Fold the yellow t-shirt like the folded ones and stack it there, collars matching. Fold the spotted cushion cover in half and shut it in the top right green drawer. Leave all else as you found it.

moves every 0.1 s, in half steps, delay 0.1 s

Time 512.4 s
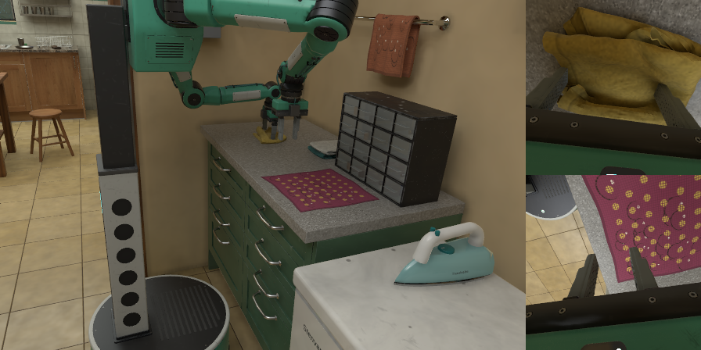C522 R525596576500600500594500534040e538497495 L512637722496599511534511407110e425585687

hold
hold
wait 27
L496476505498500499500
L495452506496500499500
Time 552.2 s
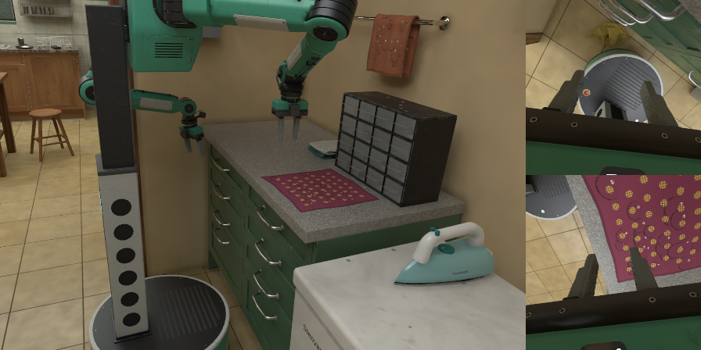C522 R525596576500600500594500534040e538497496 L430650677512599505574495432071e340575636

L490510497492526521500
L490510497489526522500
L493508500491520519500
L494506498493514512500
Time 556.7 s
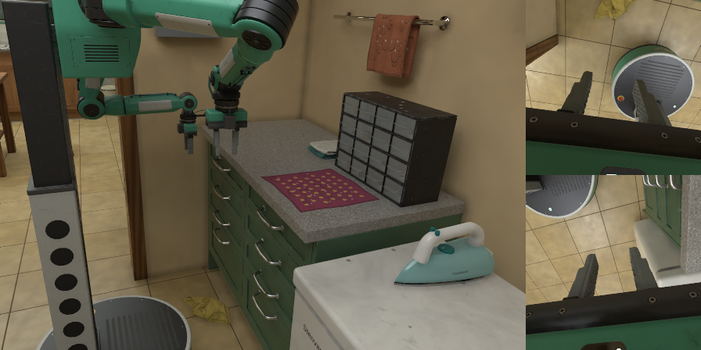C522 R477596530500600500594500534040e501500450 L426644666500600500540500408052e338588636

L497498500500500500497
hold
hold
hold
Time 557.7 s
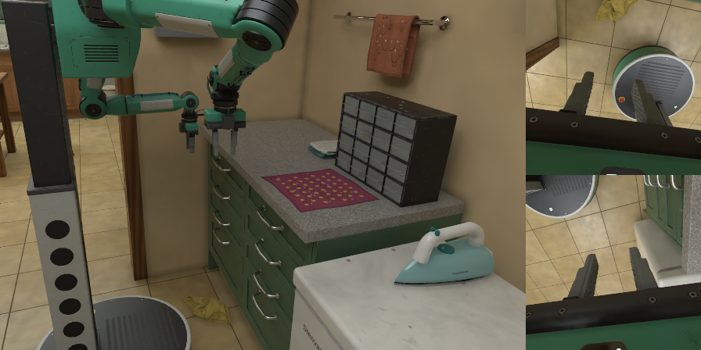C522 R477596530500600500594500534040e501500451 L427644667500600500539500408049e338588637

R498500499
R498504499e498512496 L498504499e502508497
R497512500e500520497 L498512499e502516497
R497520500e500524500 L498520499e503524500
R498526499e502526501 L499526502e502528501
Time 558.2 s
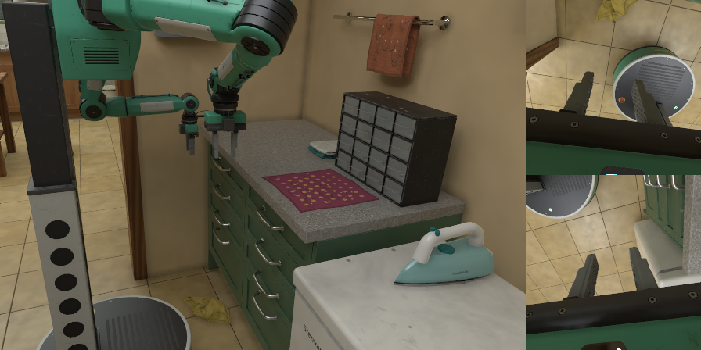C522 R477598530500600500594500534040e501503450 L426646667500600500539500408049e339590637

R498532499e500534500 L499534502e502536501
R497538500e500540500 L497538500e502540501
R497544500e500544503 L498544499e503542500
R498552499e502548504 L498550499e503542500
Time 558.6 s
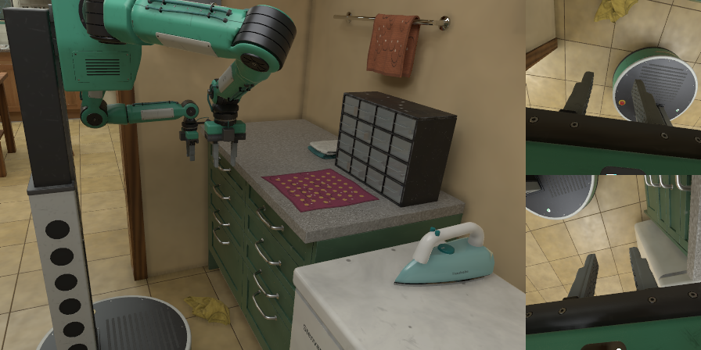C522 R477606530500600500594500534040e501510450 L426654667500600500539500408049e339597637

R498548499e500546503 L498548499e503542500
R497540500e502540501 L497540500e503542500
R497536500e500538500 L497538500e502542501
R497540500e500542500 L498542499e502542501
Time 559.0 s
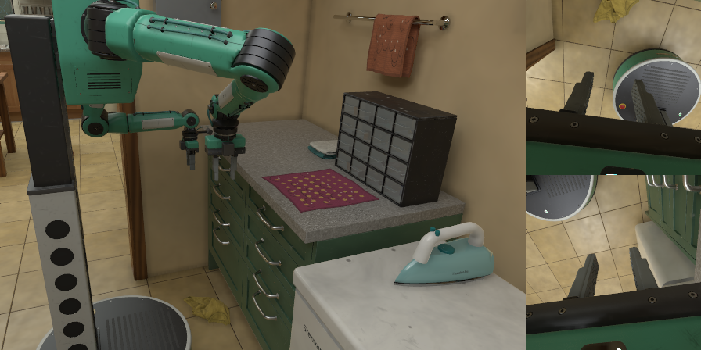C522 R477617530500600500594500534040e501520450 L426664667500600500539500408049e339606636

R498540499e500542500 L498540499e502542501
R498538499e500540500 L500538500e503542500
R498540499e502542501 L500540500e503542500
R497540500e502542501 L498540499e502542501
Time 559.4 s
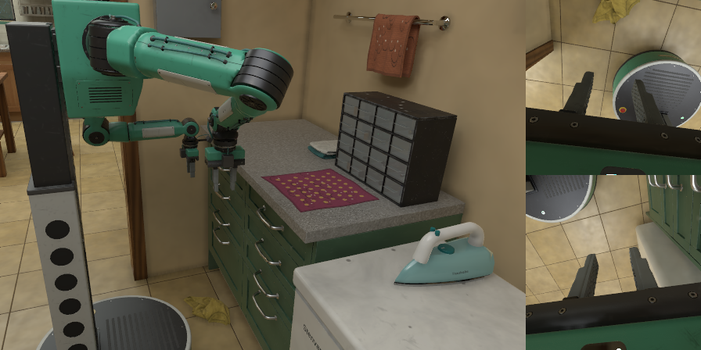C522 R477626530500600500594500534040e501529450 L427673667500600500539500408049e339616636

R497540500e502542501 L497540500e502542501
R497538500e500540500 L497540500e502542501
R498540499e502542501 L498542499e502542501
R498540499e500542500 L498540499e502542501
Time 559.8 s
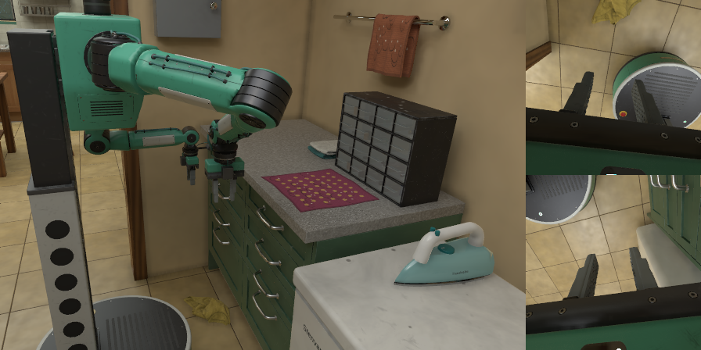C522 R477635530500600500594500534040e501538450 L426682667500600500539500408049e339625636

R498540499e500540500 L497538500e502542501
R497542500e502542501 L499540502e503542500
R497540500e500542503 L500540500e503542500
R497538500e500540500 L498538499e502542501
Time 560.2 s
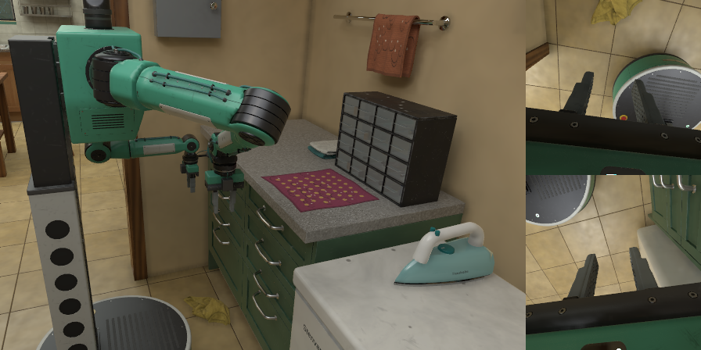C522 R477644530500600500594500534040e501547450 L426691667500600500539500408049e339634636

R498540499e500542500 L498540499e502542501
R498540499e500542500 L498540499e502542501
R500540500e502542501 L500542500e503542500
R499538502e502540501 L499540502e502540501
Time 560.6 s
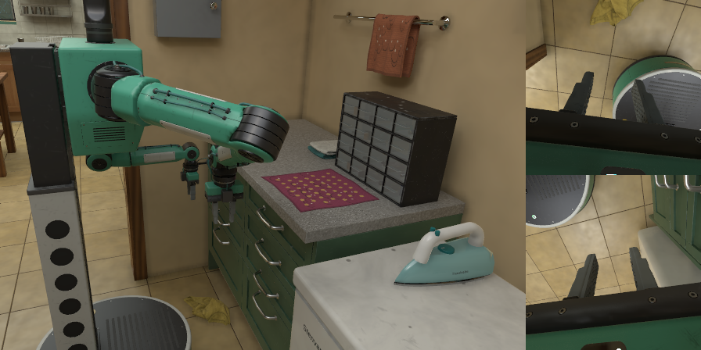C522 R477653530500600500594500534040e501556450 L427700667500600500539500408049e339643636

R497540500e502540501 L497540500e502540501
R498538499e500540500 L498538499e500542500
R498536499e500540500 L498536499e503542500
R498540499e502542501 L498540499e503542500
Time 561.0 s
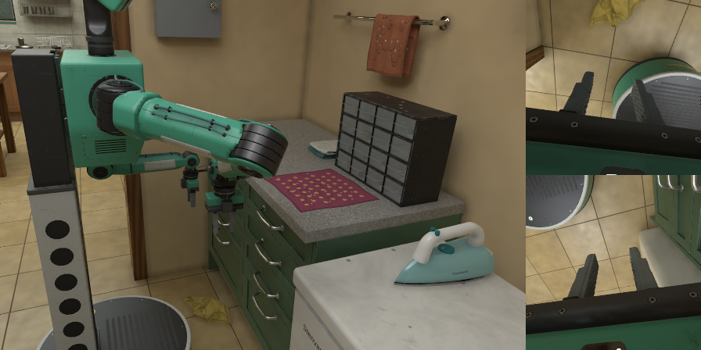C522 R477662530500600500594500534040e501565450 L426709667500600500539500408049e339652636

R497540500e502542501 L500540500e502542501
R497540500e502542501 L500540500e502542501
R498540499e500540500 L499540502e502542501
R498540499e500542500 L497542500e500542500
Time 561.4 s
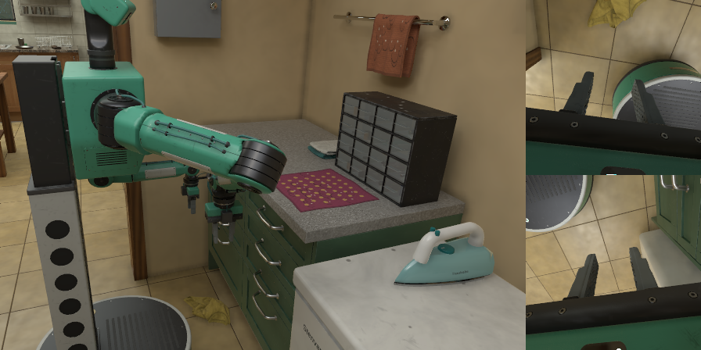C522 R477671530500600500594500534040e501574450 L427718667500600500539500408049e339661636

R500542500e502542501 L498542499e500542500
R497540500e502542501 L498540499e502542501
R497538500e500540500 L498538499e502542501
R498532499e498538499 L500532500e502542501
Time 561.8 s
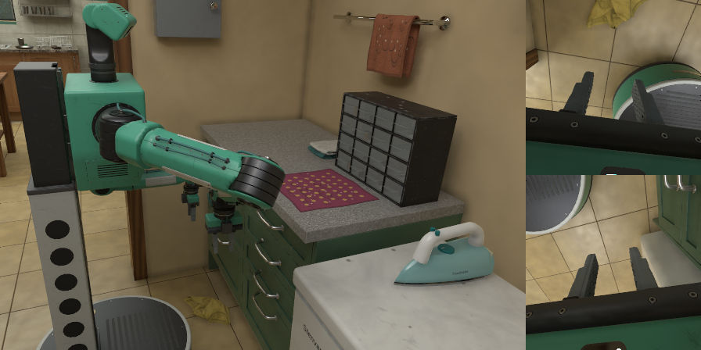C522 R477680530500600500594500534040e501583450 L426728667500600500539500408049e339670636

R498526499e500532497 L499526502e502538501
R497520500e500524500 L499520502e502528501
R499512502e502514501 L498512499e502516501
R500506500
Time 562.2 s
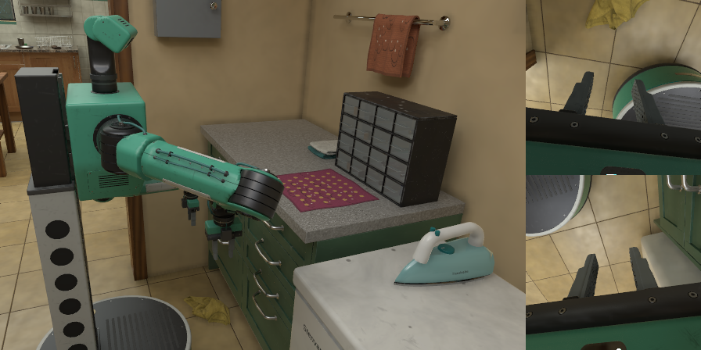C522 R477685530500600500594500534040e501590450 L426733667500600500539500408049e339678637

R498502499
hold
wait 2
L500502500
R498504499 L500506500
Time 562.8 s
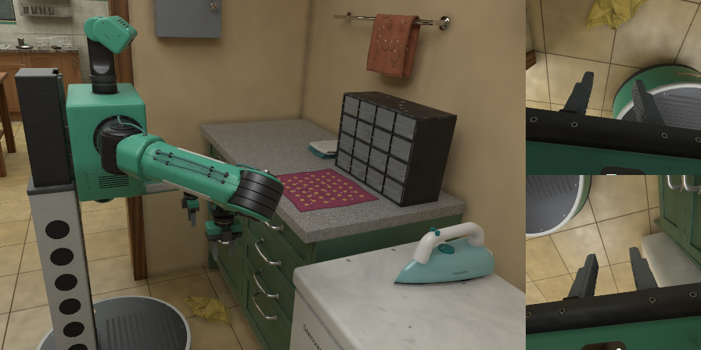C522 R477686530500600500594500534040e501591450 L426733667500600500539500408049e339679637

R498512499e500512500 L498512499e500514500
R500520500e500522500 L497518500e500524500
R499526502e500528500 L497526500e500530500
R497530500e502532501 L500530500e502534501
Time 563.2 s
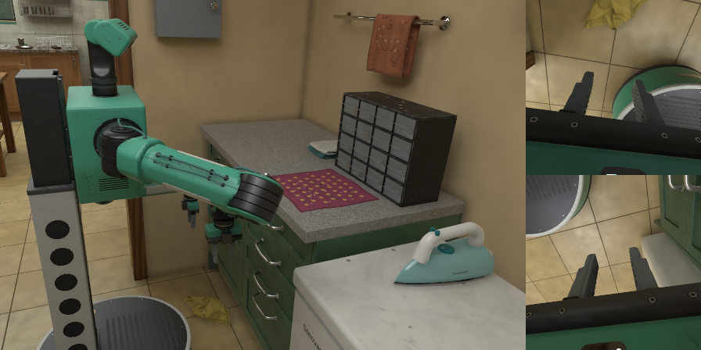C522 R477689530500600500594500534040e501594450 L426736667500600500539500408049e339681637

R498538499e500540500 L500538500e502540501
R498544499e500544500 L500544500e502542501
R498550499e500546503 L498550499e501542498
R497550500e502548504 L498550499e501542498
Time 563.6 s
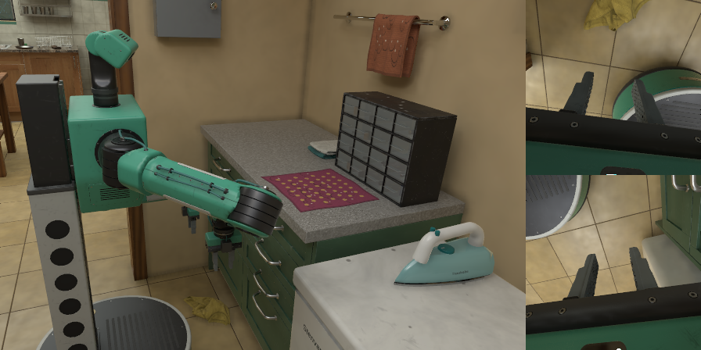C522 R477697530500600500594500534040e501602450 L427745667500600500539500408049e339689637

R499542502e500544503 L498544499e500542500
R500540500e500542500 L500540500e502542501
R498540499e500542500 L499540502e502542501
R498540499e500542500 L499542502e501542498
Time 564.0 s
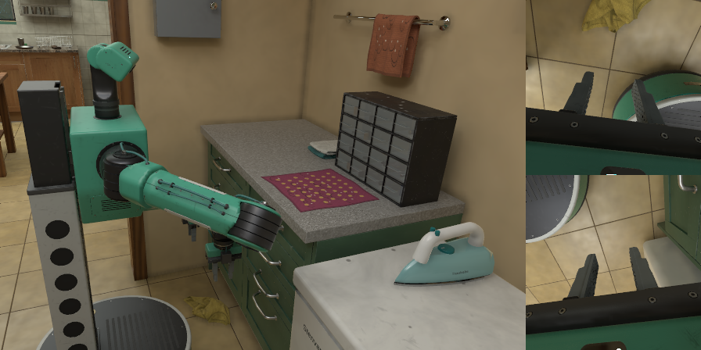C522 R477707530500600500594500534040e501612450 L426755667500600500539500408049e339698636

R500538500e500540500 L498538499e500542500
R500540500e502540501 L498538499e500542500
R497542500e502542501 L500542500e502542501
R497540500e502542501 L500542500e502542501
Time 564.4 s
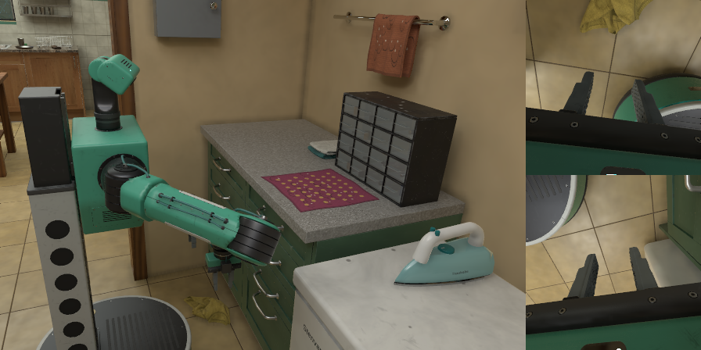C522 R477716530500600500594500534040e501621450 L426764667500600500539500408049e339708636

R500540500e500542500 L500542500e500542500
R500540500e500542500 L498540499e500542500
R498538499e500542500 L498538499e500542500
R497540500e500542500 L500540500e500542500
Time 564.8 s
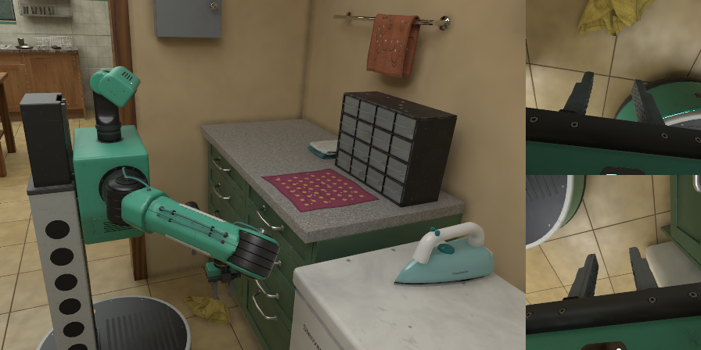C522 R477726530500600500594500534040e501630450 L426773667500600500539500408049e339717636

R497540500e502542501 L499540502e503542500
R500540500e502540501 L500540500e500542500
R500540500e500542500 L500540500e500542500
R498540499e500542500 L500540500e500542500
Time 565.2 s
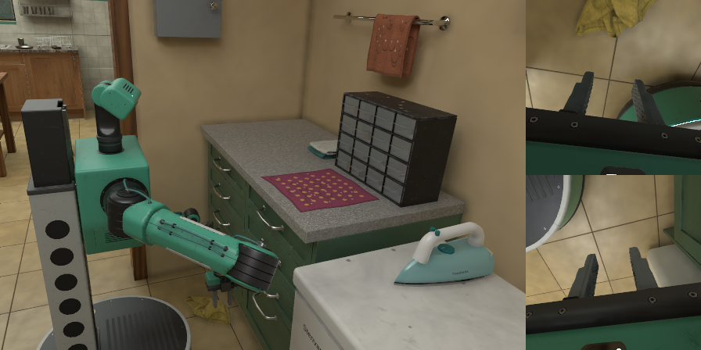C522 R477735530500600500594500534040e501639450 L426782667500600500539500408049e339726636

R498542499e500542500 L498542499e500542500
R500540500e500540500 L498540499e500542500
R500540500e502542501 L499542502e500542500
R499538502e500540500 L500538500e502542501
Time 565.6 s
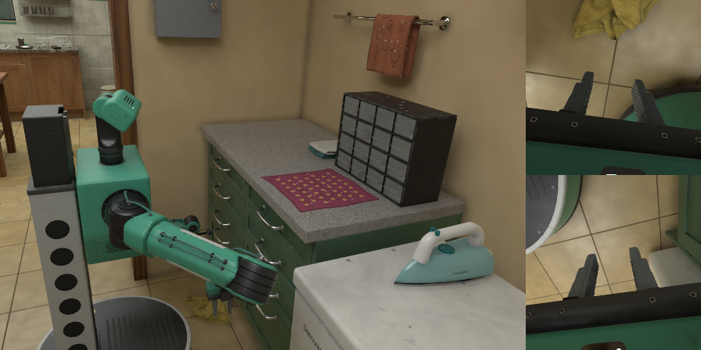C522 R477744530500600500594500534040e501648450 L426791667500600500539500408049e339735636

R497540500e500542500 L500538500e500542500
R498538499e500542500 L500538500e500542500
R498542499e500542500 L500542500e500542500
R500540500e500542500 L498542499e500542500
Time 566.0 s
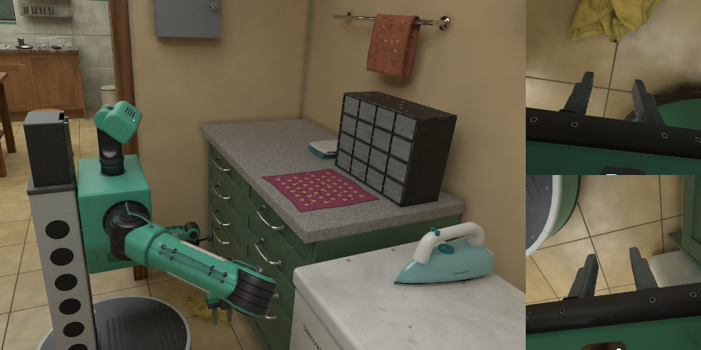C522 R477753530500600500594500534040e501657450 L426800667500600500539500408049e339744637

R500540500e500542500 L498540499e500542500
R500542500e502542501 L500542500e500542500
R497540500e502542501 L500540500e500542500
R497540500e500542500 L499540502e500542500
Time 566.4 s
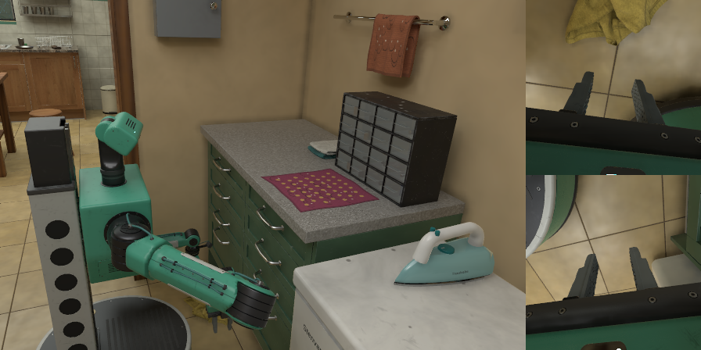C522 R477762530500600500594500534040e501666450 L426810667500600500539500408049e339753637

R498540499e500542500 L499540502e500542500
R500538500e500540500 L500538500e500542500
R500532500e498536499 L500532500e500542500
R500526500e500532497 L500526500e499538502
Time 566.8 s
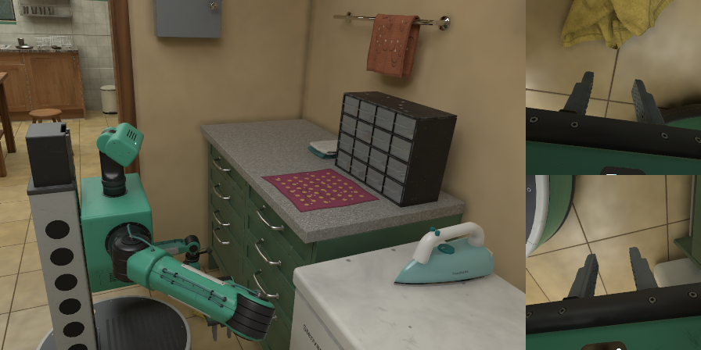C522 R477771530500600500594500534040e501675450 L426819667500600500539500408049e339762637

R498520499e498524499 L500520500e499528502
R498512499e500514500 L500514500e500516500
hold
R500502500
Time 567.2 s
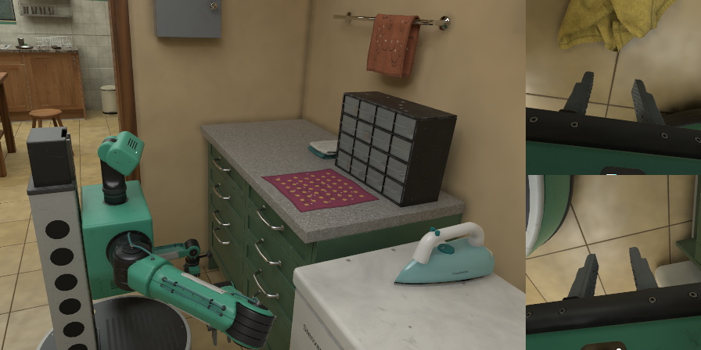C522 R477776530500600500594500534040e501681450 L426823667500600500539500408049e339769637

hold
hold
hold
L516526492
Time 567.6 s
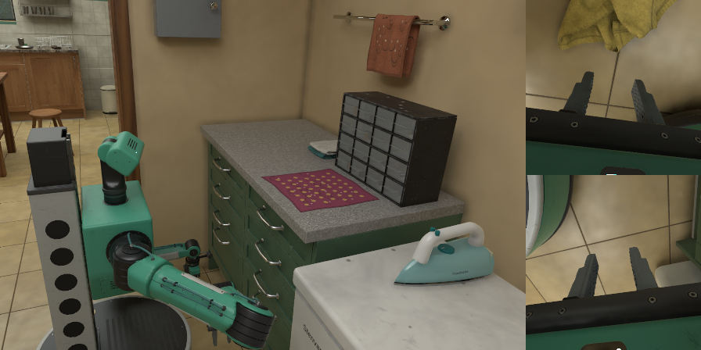C522 R477776530500600500594500534040e501681450 L426823667500600500539500408049e339769637

L531554485
L537566483
L538562485501500498497
L536562484
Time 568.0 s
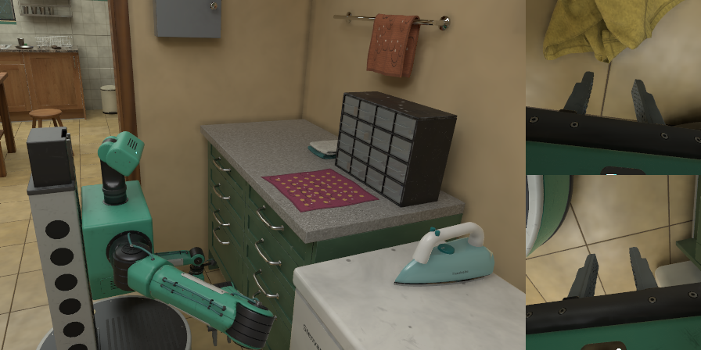C522 R477776530500600500594500534040e501681450 L433835664500600500539500408049e345770635

L537564483
L537562483
L537562483
L538562485
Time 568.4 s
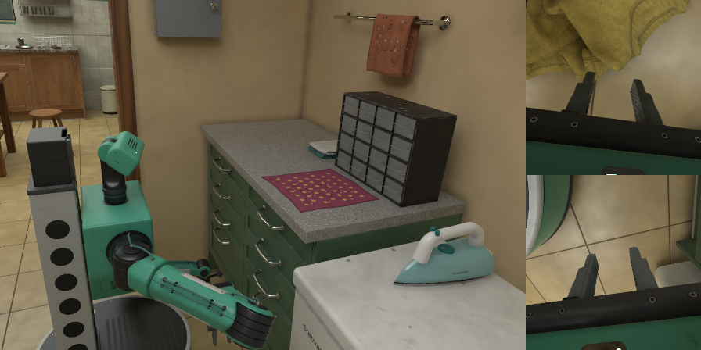C522 R477776530500600500594500534040e501681450 L441848661500600500539500408046e354772632

L536560484500498500497
L521544491500498500497
L508526496
L500520500
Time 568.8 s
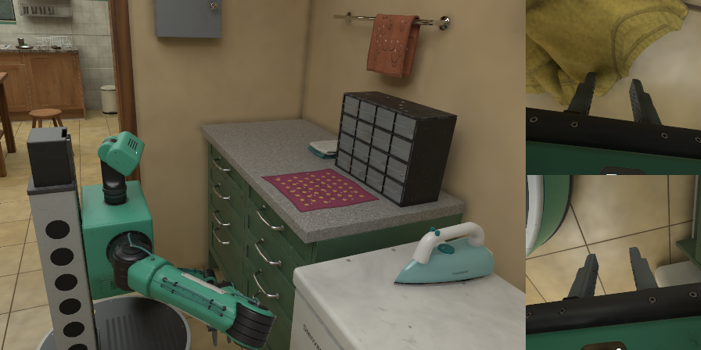C522 R477776530500600500594500534040e501681450 L447860658500600500540500408043e364773631

L498520499
L499520502
L500518500
L500512500
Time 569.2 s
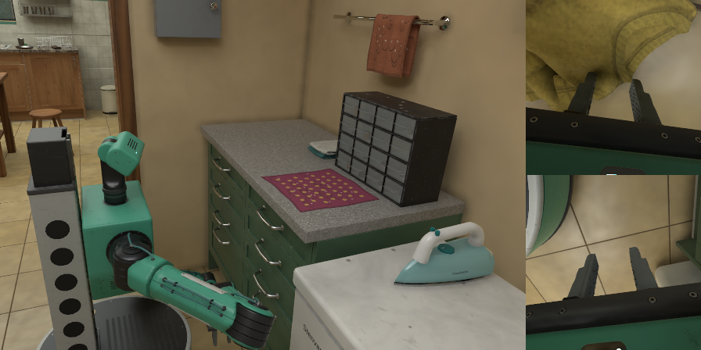C522 R477776530500600500594500534040e501681450 L447864658500600500540500408043e366773631

hold
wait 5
L500502500
L500504500
hold
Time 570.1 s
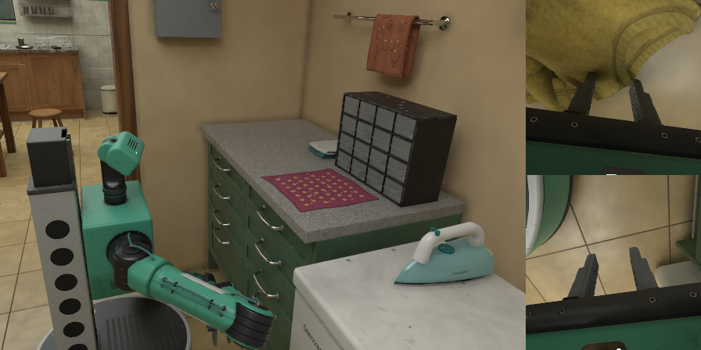C522 R477776530500600500594500534040e501681450 L447866658500600500540500408043e367773631

hold
L500502500
hold
L500502500
hold
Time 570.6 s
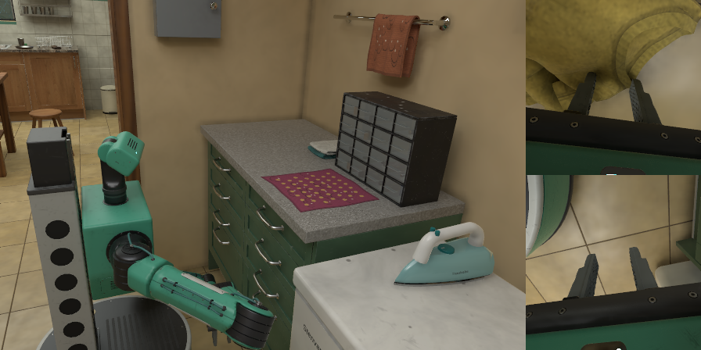C522 R477776530500600500594500534040e501681450 L447866658500600500540500408043e367773631

L500504500
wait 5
L498502499
hold
L498504499500500500492
hold
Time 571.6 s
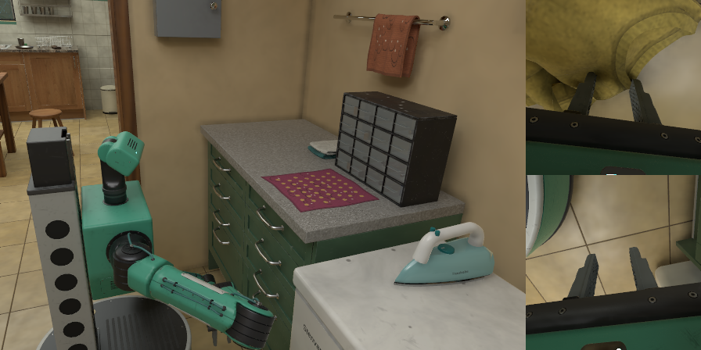C522 R477776530500600500594500534040e501681450 L447867658500600500540500408043e367773631

hold
hold
L500504497500500500493
hold
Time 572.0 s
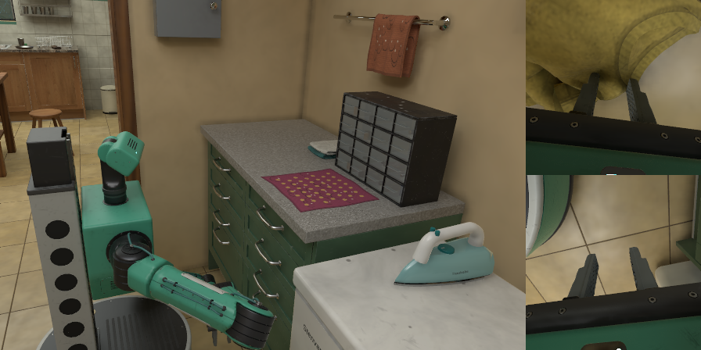C522 R477776530500600500594500534040e501681450 L447867658500600501540501408028e367773631

hold
hold
L501504496498500499492
hold
hold
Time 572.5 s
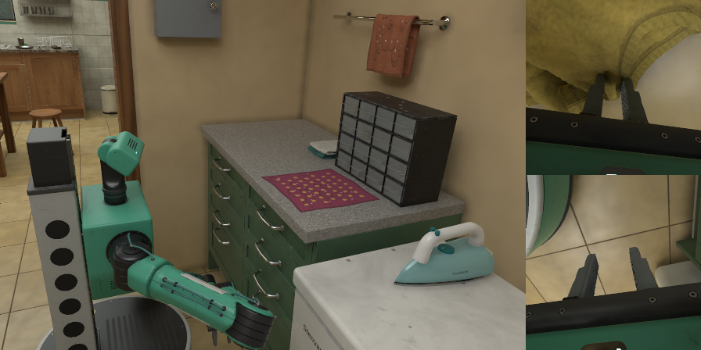C522 R477776530500600500594500534040e501681450 L447867659500600501540501408021e367773631

L500506497
L500504497498502499492
hold
L499506494497500500500
hold
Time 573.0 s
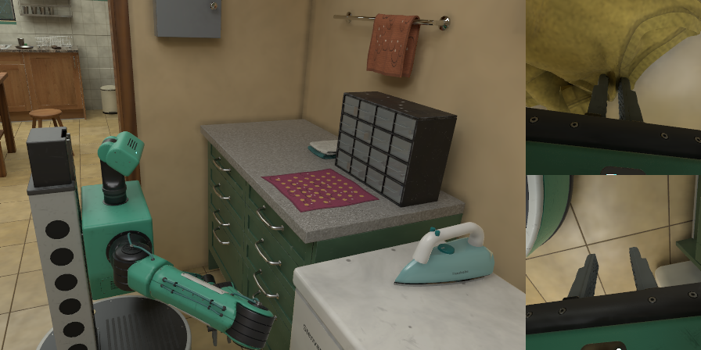C522 R477776530500600500594500534040e501681450 L447867659500600501539501408013e367773631

L501504496498500499494
L501504496498500499500
hold
hold
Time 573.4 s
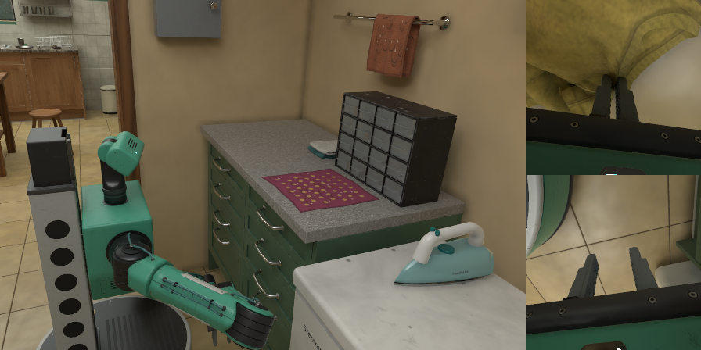C522 R477776530500600500594500534040e501681450 L447867658500600501540501408007e367773631

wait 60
L492484497
L484468495
L480456497500500500495
L477446498
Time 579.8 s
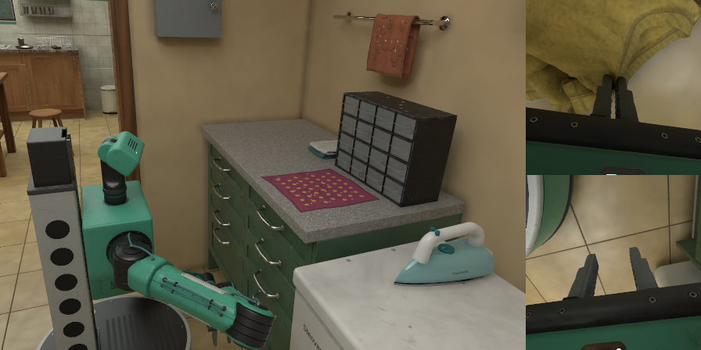C522 R477776530500600500594500534040e501681450 L446863658500600501540500408006e364773630

L475436497
L474432496498500499500
L471426496
L468424496
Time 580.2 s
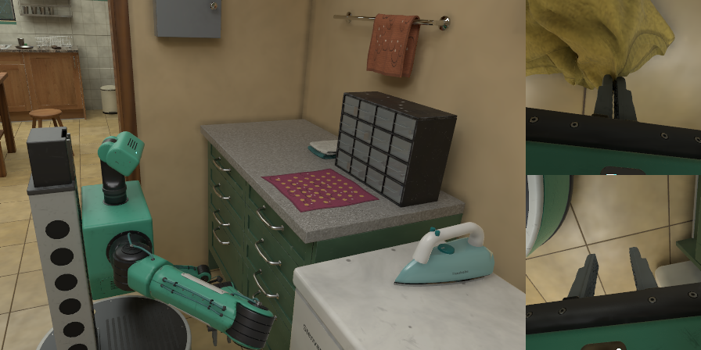C522 R477776530500600500594500534040e501681450 L440850657500600501540500408003e354773630

L469424495
L471422496499500502500
L471426496
L471430496
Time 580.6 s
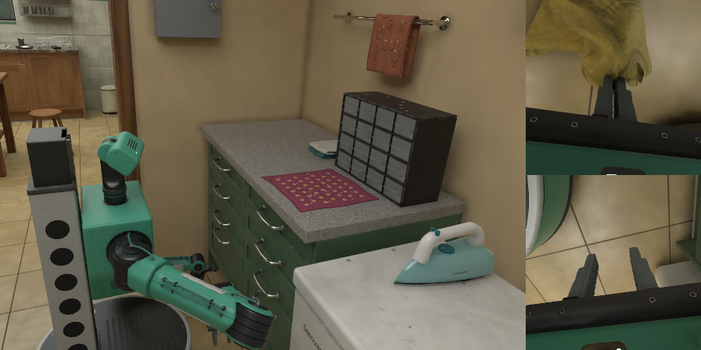C522 R477776530500600500594500534040e501681450 L434834656500600500540500408003e345771631

L474436498
L477442498
L481448496
L482458497
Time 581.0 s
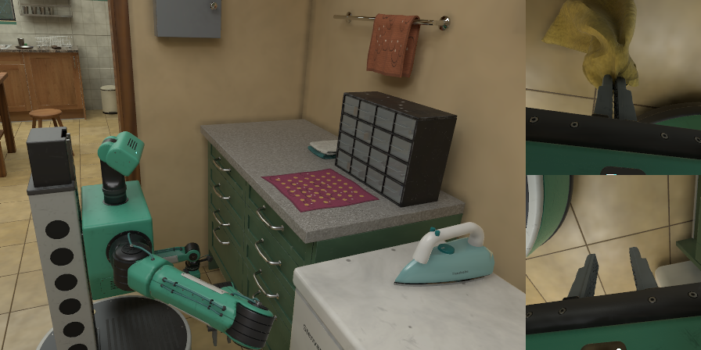C522 R477776530500600500594500534040e501681450 L428819656500600500540500408003e339770632

L488478499
L497494500
hold
hold
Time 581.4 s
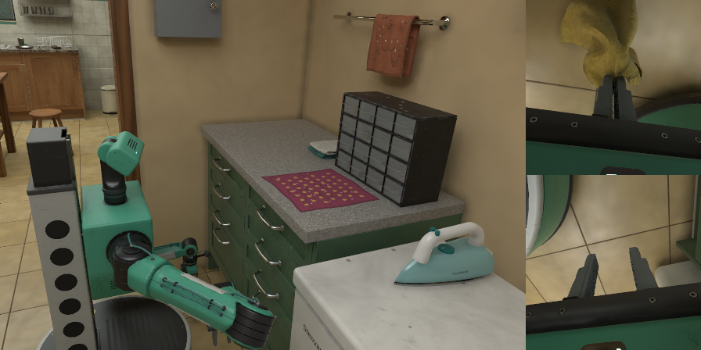C522 R477776530500600500594500534040e501681450 L426814655500600500540500408003e337769632

hold
hold
L500498500
hold
L502498501
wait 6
R499496502 L498498499
R499492502e502494501 L498492499e500494497
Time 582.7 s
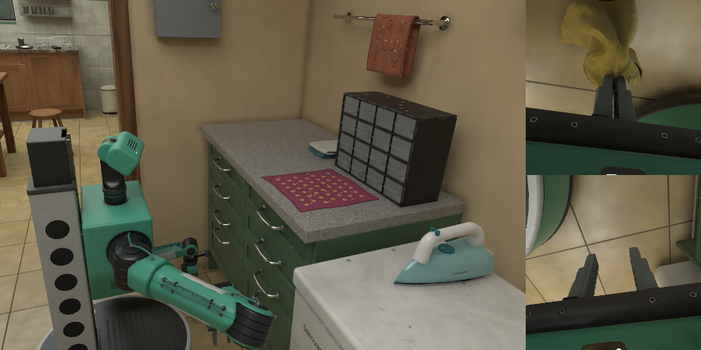C522 R477776530500600500594500534040e501681450 L426814656500600500540500408003e337769632

R498486499e500486500 L500484500e501486498
R498478499e500478500 L500478500e501478498
R500470500e500472500 L500472500e501472498
R500464500e500466500 L500464500e500466500
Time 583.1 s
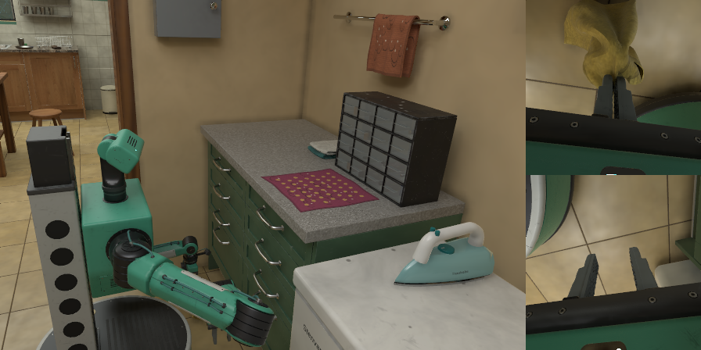C522 R477773530500600500594500534040e501678450 L426811656500600500540500408003e337767632

R500460500e500460500 L500458500e500462500
R498452499e500456500 L500454500e502460501
R497446500e500454497 L500448500e502458501
R500450500e498456499 L500450500e502458501
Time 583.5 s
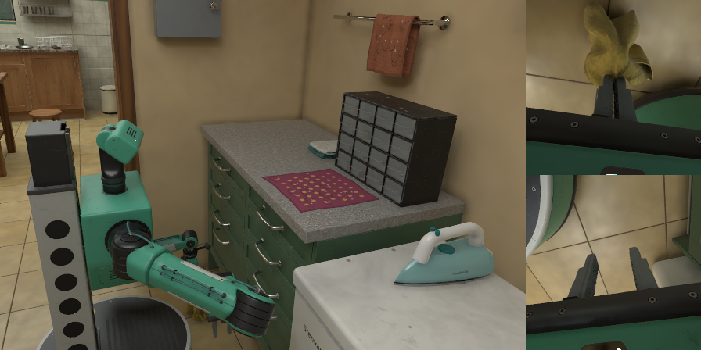C522 R477764530500600500594500534040e501669450 L426802656500600500540500408003e337758632

R500458500e500458500 L498456499e500458500
R500458500e502458501 L498458499e500458500
R500456500e502458501 L500458500e500458500
R500456500e500458500 L500456500e500458500
